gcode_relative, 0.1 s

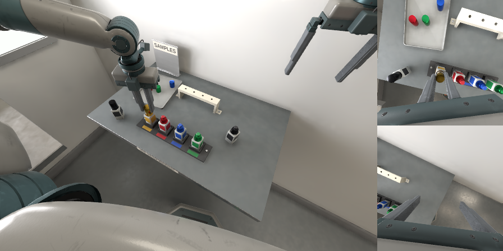R 583 -242 268, 0 0 -100, 0 -100 0, 128. L 469 270 103, 0 0 -100, 11 -99 0, 27. Base. Camera 126 18 537, 56 14 -81, 25 -97 0

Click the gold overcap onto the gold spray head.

T2 G91 G1 X0.0 Y0.1 Z-2.6 A0.0 B0.0 C0.0 S0.5
